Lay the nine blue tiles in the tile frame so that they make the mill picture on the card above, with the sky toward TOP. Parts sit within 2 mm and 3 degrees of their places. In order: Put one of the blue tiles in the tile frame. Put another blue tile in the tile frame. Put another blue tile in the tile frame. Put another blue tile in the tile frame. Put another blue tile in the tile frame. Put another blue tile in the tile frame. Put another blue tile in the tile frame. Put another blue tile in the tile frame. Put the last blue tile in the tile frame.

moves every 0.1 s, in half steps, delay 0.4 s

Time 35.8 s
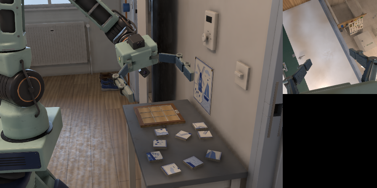C523 R513560405539529413592482535138e420484451

hold
B500502500
B499508500
B498515500
B497521500
B497527500
B497531500
B497533500
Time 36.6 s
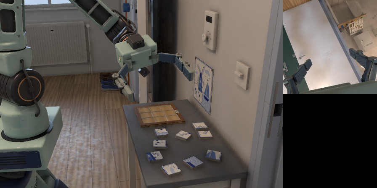C523 R513560407539529413592482535138e420484452

B496532500
B496530500
B497526500
B498521500
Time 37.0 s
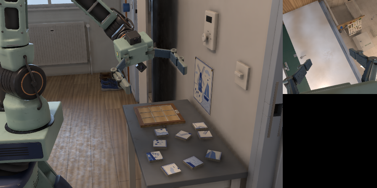C523 R510560419539529413592482535138e418484463

B498514500
B499507500
hold
hold
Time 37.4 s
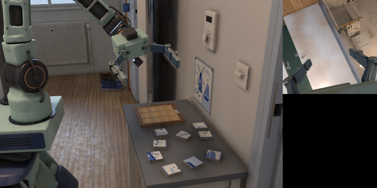C523 R508560432539529413592482535138e415484476

hold
hold
hold
R507526512511500507460
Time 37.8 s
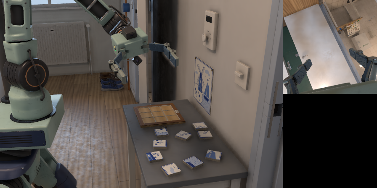C523 R508560434539529413592482535138e415484480

R512552527520498514460
R516572537523498515460
R516586539523498515460
R518594538525498516460
R516592537525498516460
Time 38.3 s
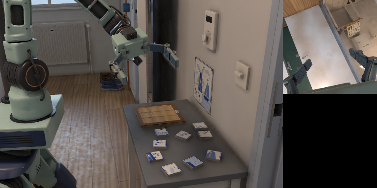C523 R508563435539533414592483535138e415484481

R515590535525498516472
R515592535527496516500
R515594535526496514500
R512594534526496514500
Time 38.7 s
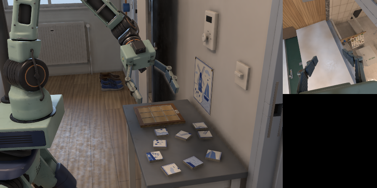C523 R512581443535551421594488533092e423486491

R514596533527496516500
R513592529524496514500
R510594528526496514500
R510594526526496514500
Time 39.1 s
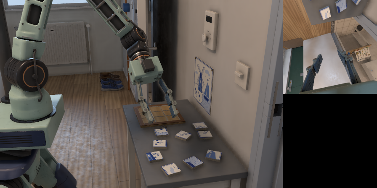C523 R516601451529568432594493533064e434490499

R508590521526496514500
R504584518526494514500
R503566514528494513500
R502546510526496512500
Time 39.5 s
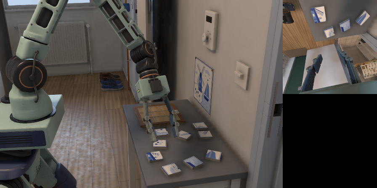C523 R519622458522582447594497534064e448497502

R501524504515498507500
R501508502507498502500
hold
hold
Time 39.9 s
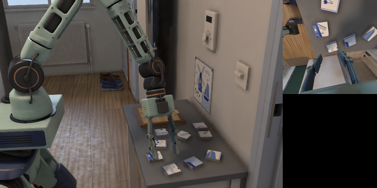C523 R520640462515592464593500537064e461503494

R499500498
hold
hold
R499500498
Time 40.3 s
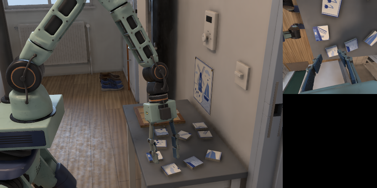C523 R520643462512595471592500538064e463504488

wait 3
R512506493
R525512487500498500500
R523516487
R514516493
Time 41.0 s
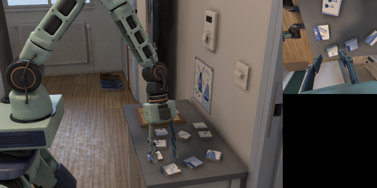C523 R520643462513595471592500539064e463504488

R506514498
R502516499
R500518500
R500518500
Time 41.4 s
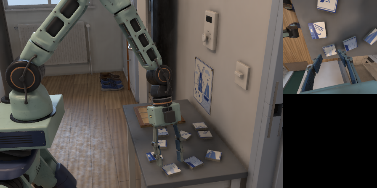C523 R524645459512595471592500539064e467506487

R500512500
hold
hold
R500500500500500500482
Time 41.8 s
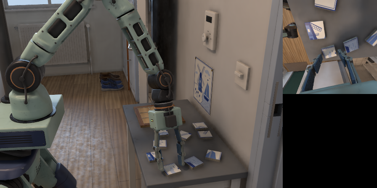C523 R525649459513595471592500539064e469509487

R500500500
hold
hold
R500496500500500500490
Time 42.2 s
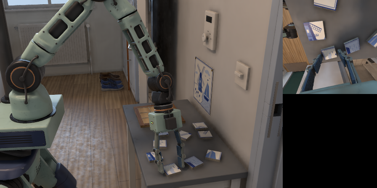C523 R525651459513595471592500539064e470510488

R500484500500500500490
R501472502500502500490
R500472506501514502500
R501476515501530502500
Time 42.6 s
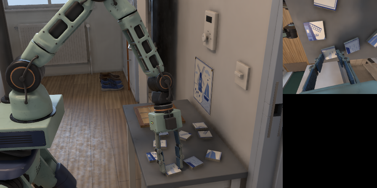C523 R525651459513595471592500539051e470510488

R501480525500536500500
R503480531498536501500
R502482533498536501500
R502486535501536502500
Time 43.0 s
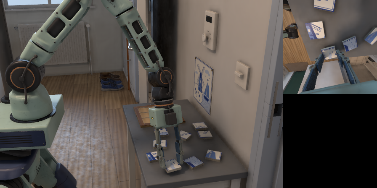C523 R525646460511595471593500536051e468507487

R502488535500536500500
R503488537500536500500
R503490537500538500500
R503490537500538500500
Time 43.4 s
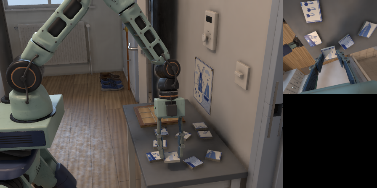C523 R525641466503595469600500508051e467508491

R505492537500536500500
R506492538500534500500e509516524
R503494537501536502500
R503492537501536502500
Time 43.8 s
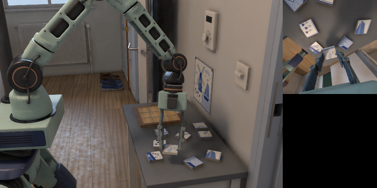C523 R526639474494595470598500480051e469510495

R503492537500536500500
R504494539498536501500
R504494539498536501500
R503496537500536500500
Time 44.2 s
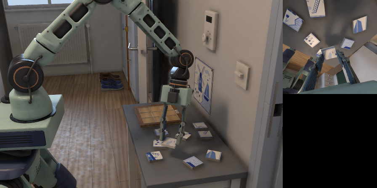C523 R527637482486595472589500454051e471513500

R503496537500536500500
R503496537500536500500
R504496539500536500500
R504494539500536500500
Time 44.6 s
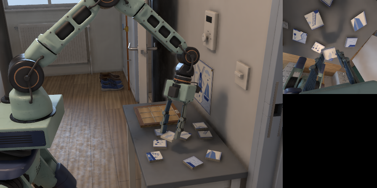C523 R528636491478595477572500431051e473517503

R503496537500536500500
R503498537501536502500
R504498539501538502500
R504498539500536500500
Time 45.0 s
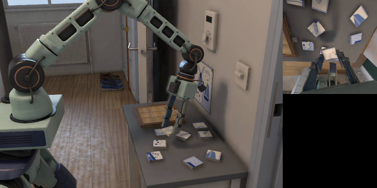C523 R529635499473595484551500414051e475520505

R504498539500536500500
R504496539502536499500
R504498539500536500500
R504498539500536500500
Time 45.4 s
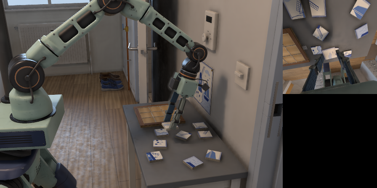C523 R530634507469595492524500403051e476523507

R504500539500536500500
R505500537500536500500
R505500537500536500500
R506500538500536500500
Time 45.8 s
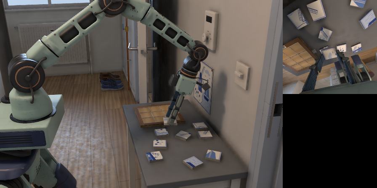C523 R530634516469595501497500400051e477524508

R504502539500536500500
R504502539500536500500
R504502539500536500500
R504502539500536500500e490498519
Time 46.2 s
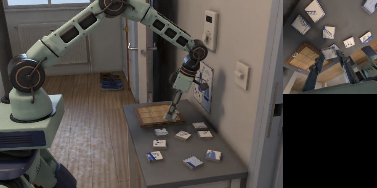C523 R531634525470595510469500405051e476524510

R503504537500536500500
R506504538500538500500
R506504538500538500500
R505506537500536500500
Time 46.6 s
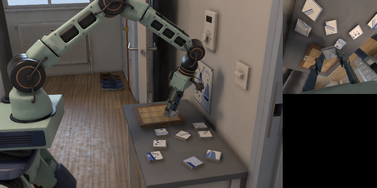C523 R533634533474595518444500417051e475524512

R503508537500536500500
R504510535500536500500
R504514535500536500500
R503516533500536500500
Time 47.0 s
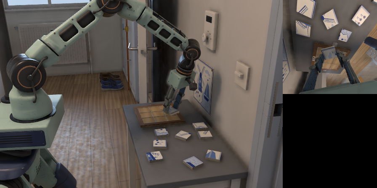C523 R534635542480595524423500436051e473524516

R503516525500536500500
R504514516497534499500
R503508508499520498500
R501502502500508500500
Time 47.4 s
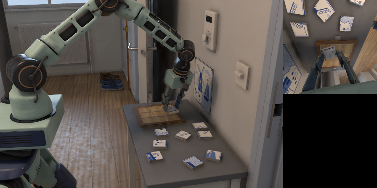C523 R535637550487595529409500459051e471524519

hold
R500500500
hold
hold
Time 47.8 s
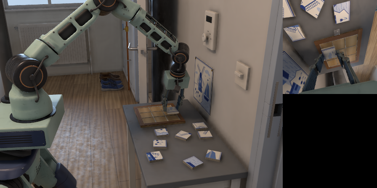C523 R535640554494595531402500481051e469523522

hold
R501500502
hold
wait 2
R498506501
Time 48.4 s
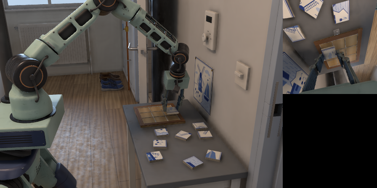C523 R535640554494595531402500482051e469523522

R497510499
R497508499
hold
hold
R508514497499500498500
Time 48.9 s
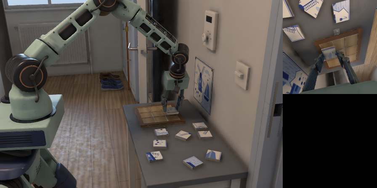C523 R535641554494595531402500482051e469523522

R515526494499500496500
R511526496499500496500
R504520499
R498514501
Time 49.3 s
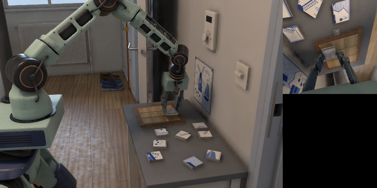C523 R535642554494595531402500482051e469524522

R498512501
R500508500
R500504500500500500513
hold
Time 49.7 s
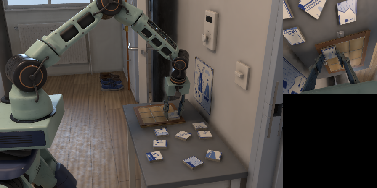C523 R537648553496595530402502482051e471527523

R500504500
hold
R500498500
R500486500
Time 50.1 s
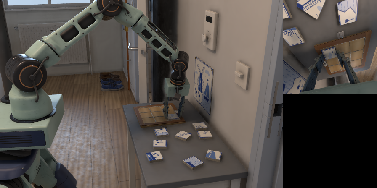C523 R537649553496595530402502482055e472528523

R501472497
R503462480492496496500
R505462456486490492500
R509466433484490491500
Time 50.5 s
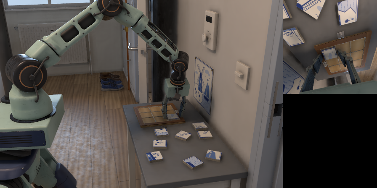C523 R537649553496595530402502482064e472528523

R512472410482490492500e481476494
R512480406482490492500
R513484402482490492500
R512490400480488492500
